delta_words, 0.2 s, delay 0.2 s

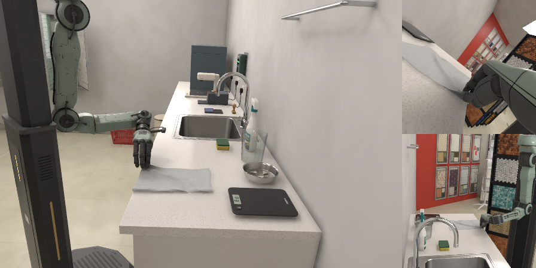R -210 516 1075, 7 87 -50, 12 -50 -86, 0, tips 19 46 148, 27 62 150, 6 61 149, -16 62 145. Camera 543, 2 32 95, 100 -5 0

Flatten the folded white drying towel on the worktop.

R up 2 near 3 open 8t501495501i500509500m500509500r500510500
